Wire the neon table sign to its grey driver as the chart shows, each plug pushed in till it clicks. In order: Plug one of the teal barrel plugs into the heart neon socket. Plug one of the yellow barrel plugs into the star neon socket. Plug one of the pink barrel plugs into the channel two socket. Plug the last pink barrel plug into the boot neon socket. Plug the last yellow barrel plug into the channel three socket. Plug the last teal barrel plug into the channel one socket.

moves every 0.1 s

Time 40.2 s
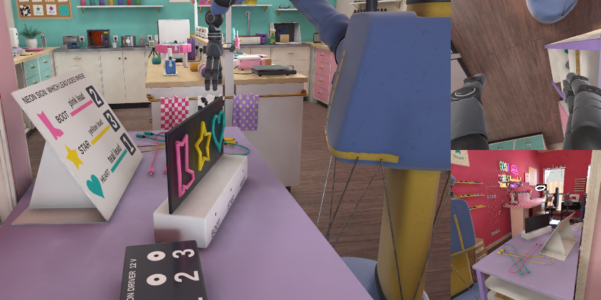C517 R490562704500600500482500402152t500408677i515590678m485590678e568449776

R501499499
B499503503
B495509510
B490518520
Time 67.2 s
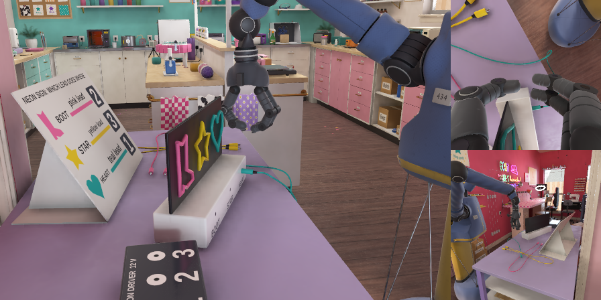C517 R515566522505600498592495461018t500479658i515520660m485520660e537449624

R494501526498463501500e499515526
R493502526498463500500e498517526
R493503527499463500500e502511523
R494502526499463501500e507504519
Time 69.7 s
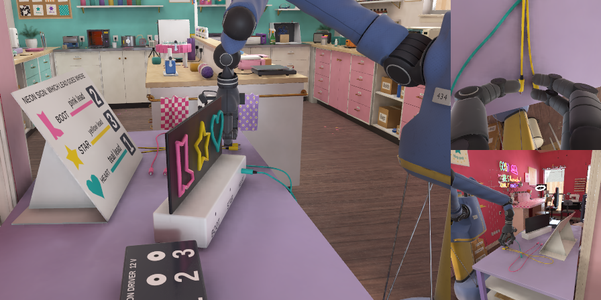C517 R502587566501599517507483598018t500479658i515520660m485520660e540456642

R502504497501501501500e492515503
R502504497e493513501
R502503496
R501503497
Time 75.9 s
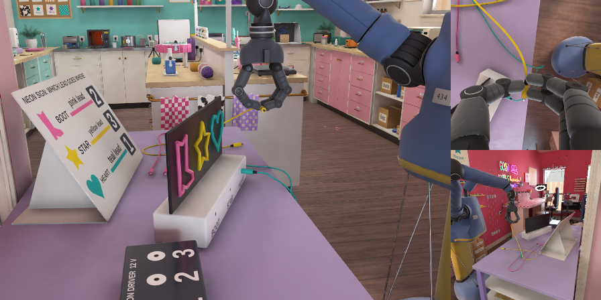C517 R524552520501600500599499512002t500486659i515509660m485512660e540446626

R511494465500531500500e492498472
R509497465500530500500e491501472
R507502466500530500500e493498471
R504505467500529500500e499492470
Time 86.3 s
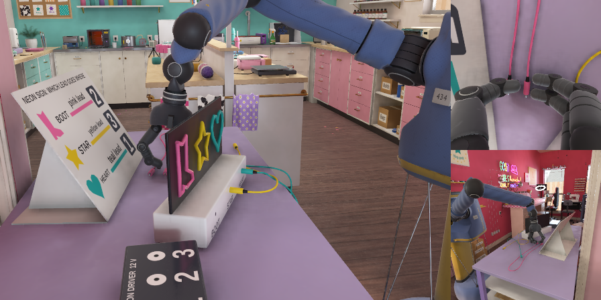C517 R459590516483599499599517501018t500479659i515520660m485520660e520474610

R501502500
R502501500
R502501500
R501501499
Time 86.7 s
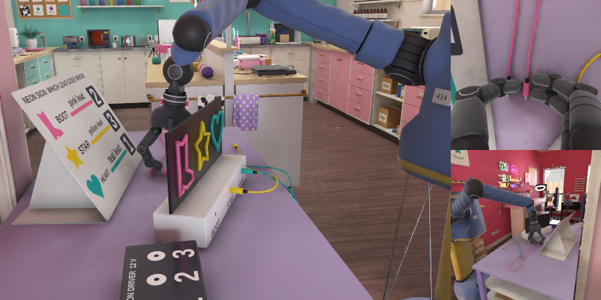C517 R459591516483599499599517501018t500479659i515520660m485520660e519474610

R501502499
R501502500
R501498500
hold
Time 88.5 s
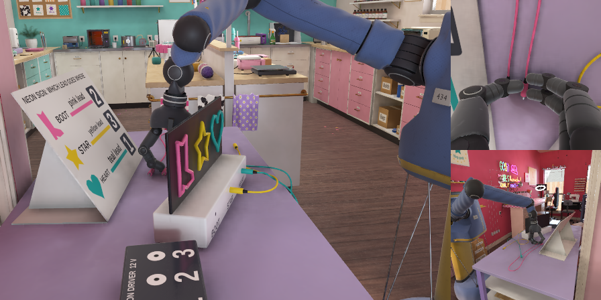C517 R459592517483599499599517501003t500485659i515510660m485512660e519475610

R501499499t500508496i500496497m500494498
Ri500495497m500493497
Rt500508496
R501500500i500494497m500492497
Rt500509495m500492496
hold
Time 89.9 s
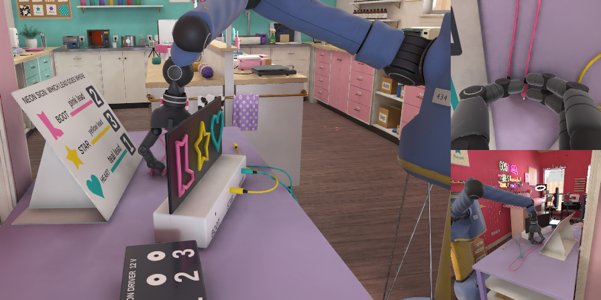C517 R459592517483599499599517501003t500485659i515510660m485512661e519475610

R501481502
R501468507t500514491i500490493m500487493
R500458515501501501500
R499455524501501501500e514481519
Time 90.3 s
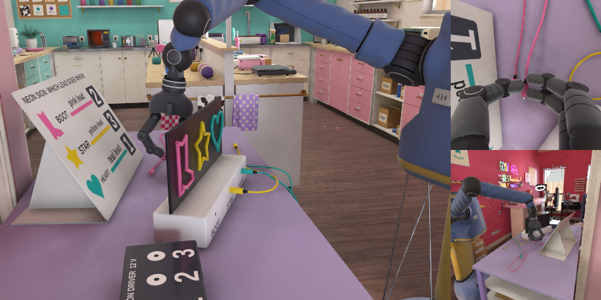C517 R459583519483598499598517501003t500486659i515510660m485512661e522470614

R497457533501500503500t500516490i500488493m500486492e516482527
R496461541500500504500e517487536
R496467544501500505500e517493539
R496470546501500505500t500517489i500487492m500485492e518496539
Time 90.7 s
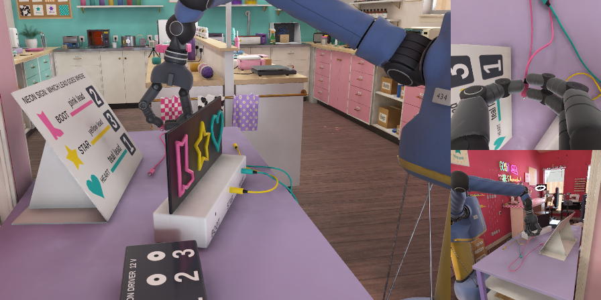C517 R457565536477597499597523500002t500486659i515510660m485512661e530463629

R495469545501500505500e518497538
R493466544501500505500e518497535
R492464541501500506500e518496531
R490462539501500506500e518496528
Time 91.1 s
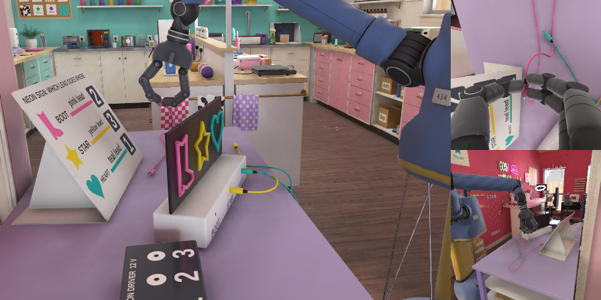C517 R454552554470595499595530501002t500486659i515510661m485512661e538462645

R489459537501501506500
R488458535501501505500
R488457533501500505500
R487455531501500506500e515494515
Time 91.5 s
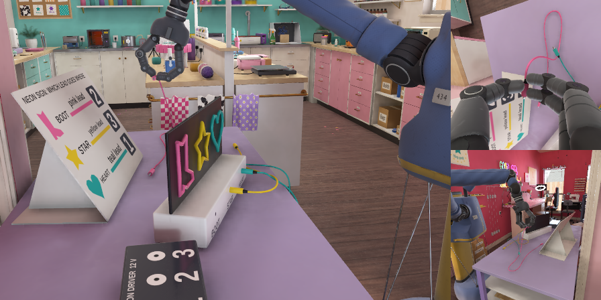C517 R449537568464593499593536500002t500486659i515510661m485512661e545460655

R488457529501500505500e513492510
R490462523501501503500e509492505
R492470517501501502500
R495480510
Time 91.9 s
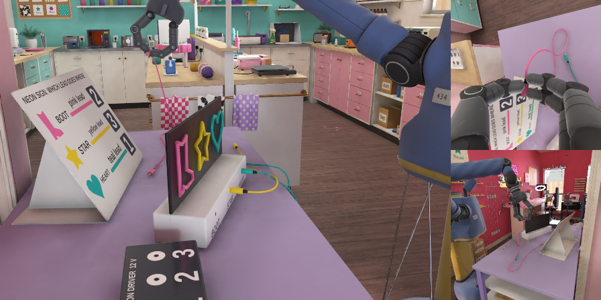C517 R443520580458591500591542500002t500486659i515510661m485512661e550456658

R497489505
R499493502
hold
hold
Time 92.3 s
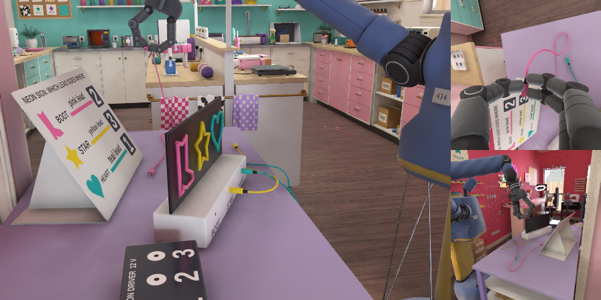C517 R442517582458591500591542500002t500486659i515510661m485512661e550455658

hold
R504499492
R505499484
R508499471
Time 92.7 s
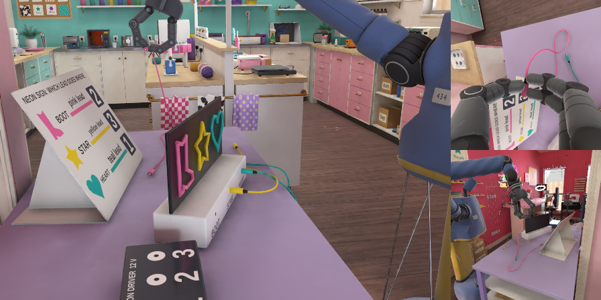C517 R443517578458591501591542500002t500486659i515510661m485512661e550455657

R510499460e492491478
R512500450e490488471
R513499446e491486467
R514500444e496479462
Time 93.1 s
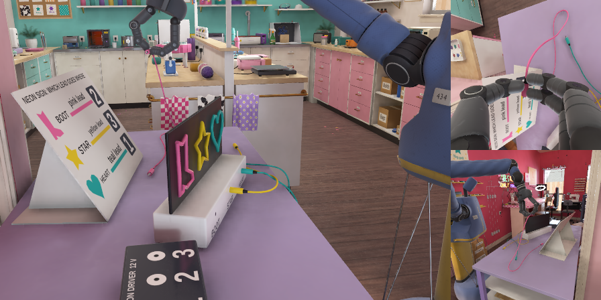C517 R447518557458591501591542500002t500486659i515510661m485512661e547449644

R514500445e497479460
R513498444e494484460
R512499444e490491461
R511499445e490493460
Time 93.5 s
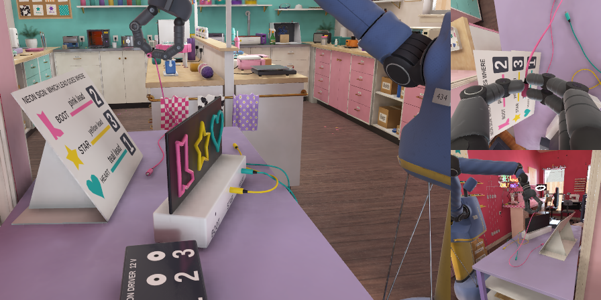C517 R452518534458591501591542500002t500486659i515510661m485512661e545441627

R512499444e490494458
R513498443e491495457
R513498443500499500500e492496455
R511498443501497500500e494497454
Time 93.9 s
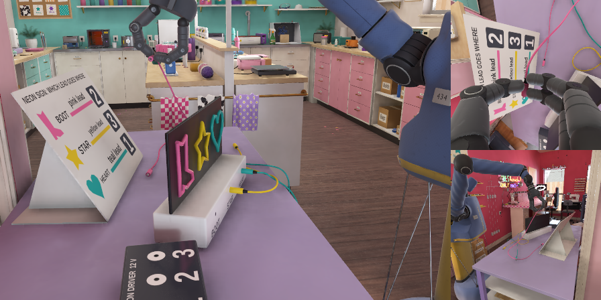C517 R457518511458591501591542501002t500486659i515510661m485512661e543437608

R511499443502494500500e496497452
R510498443504490500500e498497451
R511497444506486500500e500497450
R510497445507482500500e502498450
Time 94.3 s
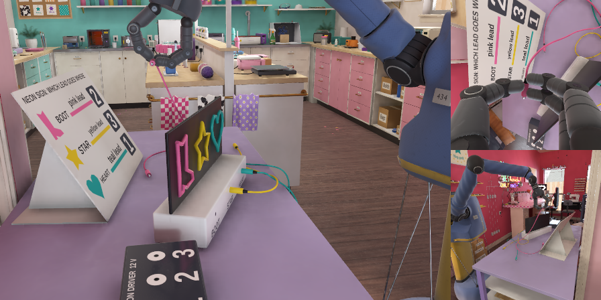C517 R460518490458591501590541515002t500486659i515510660m485512661e543435587

R510498445508480501500e504499450
R509497446508479503500e506499453
R509497446508479505500e507499456
R509497447508479509500e509498461
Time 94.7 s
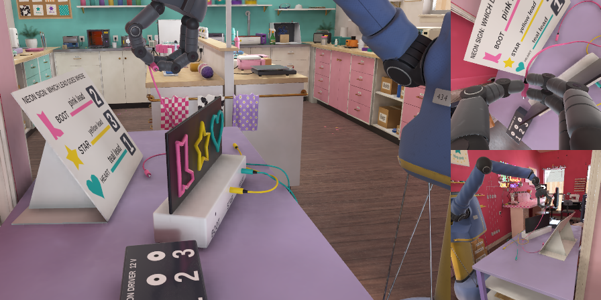C517 R464517465454589500577540549002t500486659i515510660m485512661e547433566

R509497448507479513500e508499467
R509497449507479515500e506502471
R508498449507480517500
R508499448508481518500
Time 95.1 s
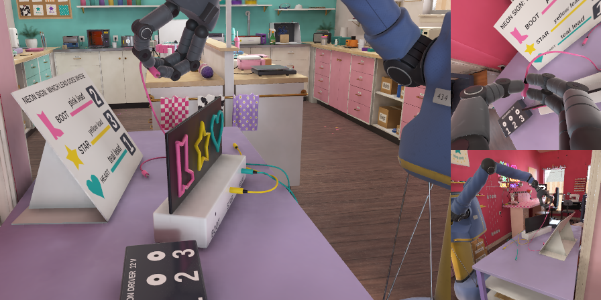C517 R466516443437577493550547573002t500486659i515509660m485512661e551432553

R509500448509481518500
R509501449509482518500
R509503449510483519500e503514464
R509505449511484520500e499521461
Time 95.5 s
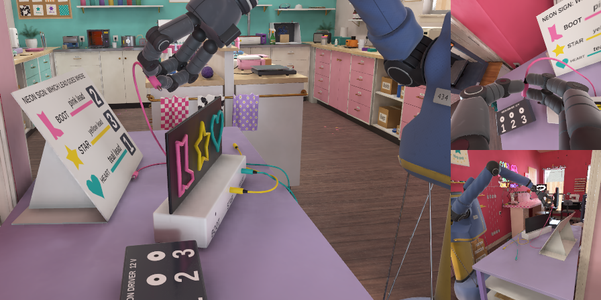C517 R469517421422561486518543588002t500486659i515509660m485512661e557434537

R508508450512485520500e506520457
R508511450513486521500e508522455
R510514450513487521500e503530455
R510520452514488522500e494540457
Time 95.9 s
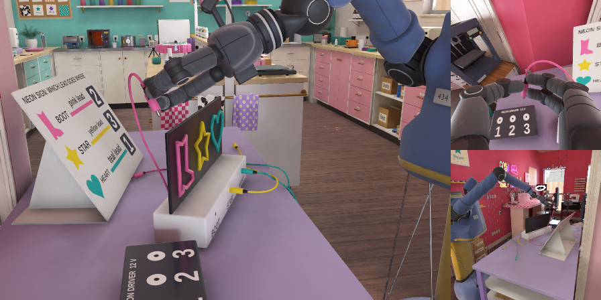C517 R472522400411541480490527596002t500486659i515509660m485512661e559443519

R509525456514489522500e490548458
R509533460513491522500e489554459
R509540465511492522500e487560462
R509546469508494521500e482570466
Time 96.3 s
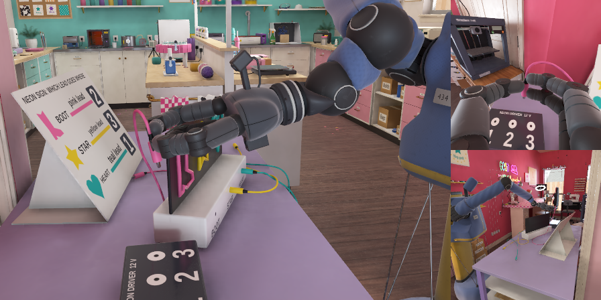C517 R475536384405518474474503597002t500486659i515509660m485512661e556463503

R506549474504496519500e478578472
R504553478501497515500e476582479
R501553483499498511500e477579487
R499547489498499507500e479569496
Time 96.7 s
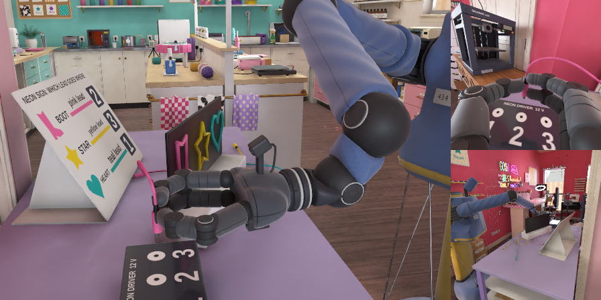C517 R476557375404503472472496596002t500486659i515509661m485512661e548493494

R498538494e482554502
R498524499e489531503
R498514501e495515501
R500505501
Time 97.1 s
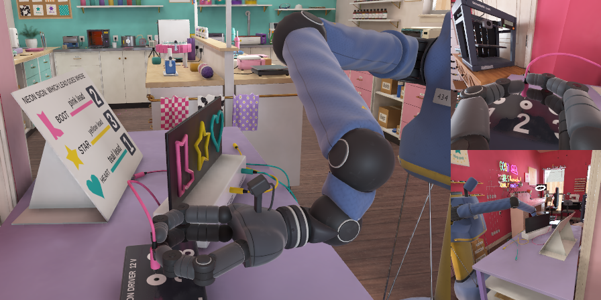C517 R475567373404500471471497596002t500486659i515509661m485512661e543508494

R501502501
hold
hold
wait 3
R501499501
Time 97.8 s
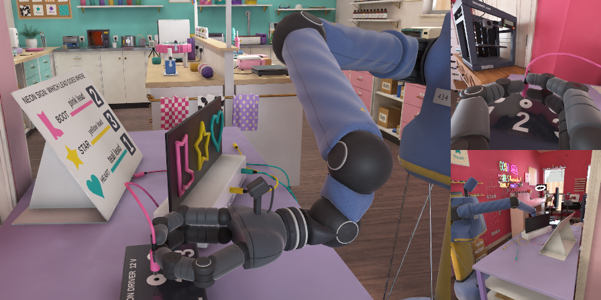C517 R475567374404500471471497596002t500486659i515509661m485512661e543508495

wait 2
R501498501
hold
R501499501
R500501502500500499500
R500502503500500498500
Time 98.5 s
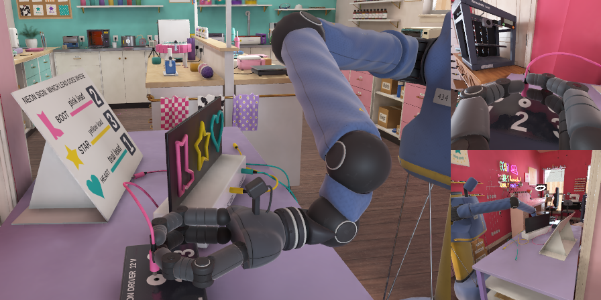C517 R475568374404501471471497596002t500486659i515509661m485512661e542508495

R500502503500500498500
R500502502
R500502501
R501502500
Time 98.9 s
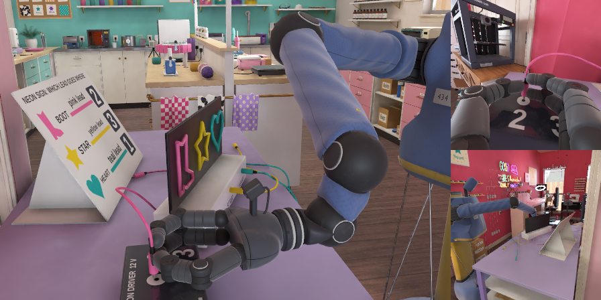C517 R474569375404502471471498596002t500486659i515509661m485512661e541508496

R502502500
R502503500
R501504500
R501506500
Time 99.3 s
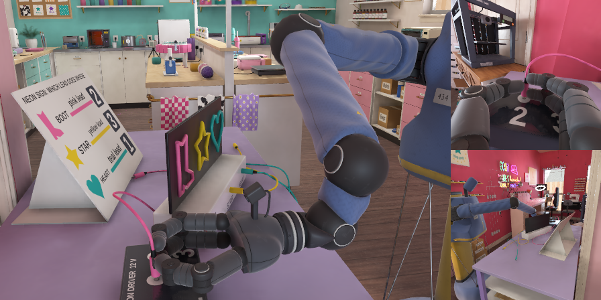C517 R474571375404502471471498596002t500486659i515510661m485512661e542509495

R500507500
R501508500
R501509500
R501508500
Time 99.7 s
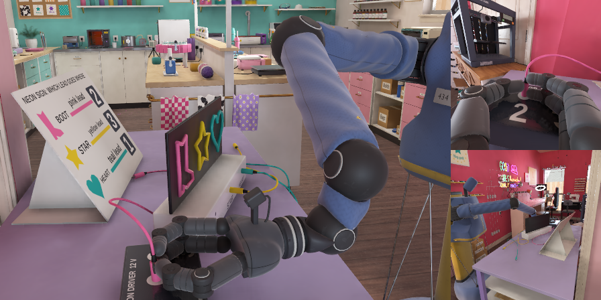C517 R475572375404502471471498596002t500486659i515509661m485512661e542511495

R501499500
hold
hold
hold
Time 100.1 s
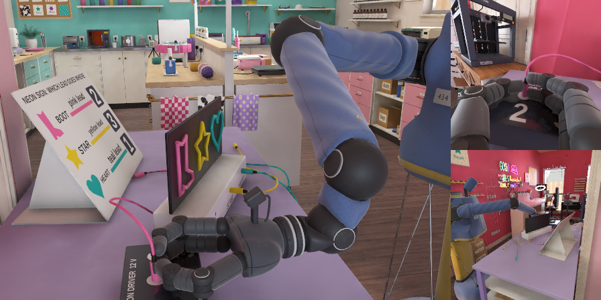C517 R475572375404503471471498596002t500486659i515509661m485512661e542510495

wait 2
R500499500m500484492
R500498500t500512492i500491494m500489494
Rt500502497i500501497m500499497
R500497500t500494500i500509499m500506499
Rt500492501i500510500m500508500
R502497501t500492501i500509501m500508501
